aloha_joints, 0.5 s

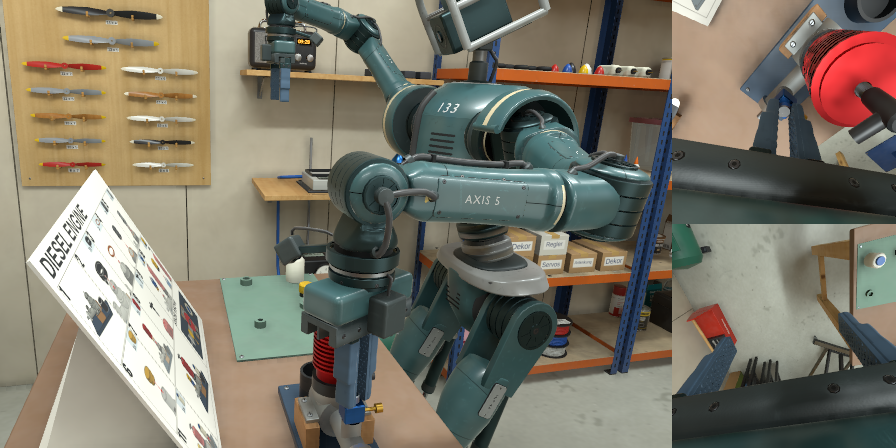R joints -18 136 41 99 135 -95 35, 386 -278 368, 0 0 -100, 0 100 0, 110. L joints 71 71 -66 71 82 -94 117, 462 548 104, 0 1 -100, -87 -49 -1, 13. Torso joints 428. Base. Camera 630 991 403, -29 -92 -26, -96 29 5
[1.247, 1.243, -1.145, 1.236, 1.426, -1.645, 2.043, 0.11, -0.312, 2.367, 0.711, 1.729, 2.355, -1.662, 0.612, 1.00, 0.428, 0.000, 0.000, 0.000]

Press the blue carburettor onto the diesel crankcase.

[1.219, 1.226, -1.152, 1.203, 1.431, -1.619, 2.028, 0.00, -0.320, 2.378, 0.715, 1.720, 2.358, -1.662, 0.611, 1.00, 0.428, 0.000, 0.000, 0.000]
